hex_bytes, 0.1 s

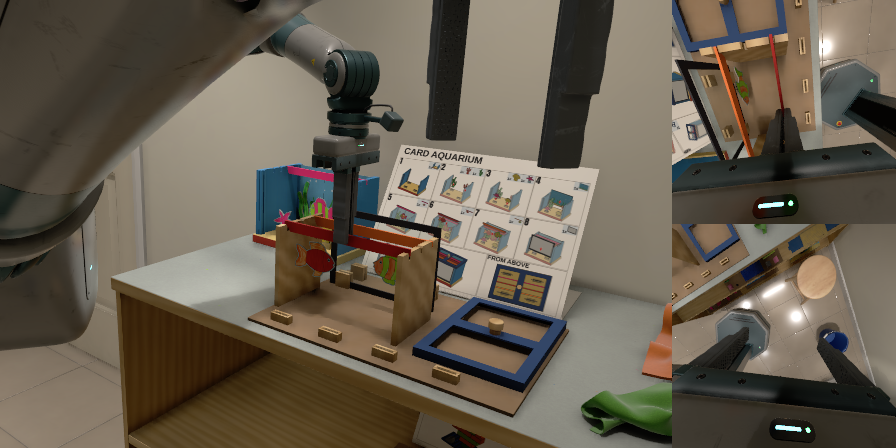R 113 40 405, 0 100 -1, 34 -1 -94, 128. L 25 264 900, 0 100 0, -56 0 -83, 3. Base. Camera 423, 1 26 96, 100 -5 0

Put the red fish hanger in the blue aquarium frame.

8008008008008008000007FC8026D8800800800FFD800800800
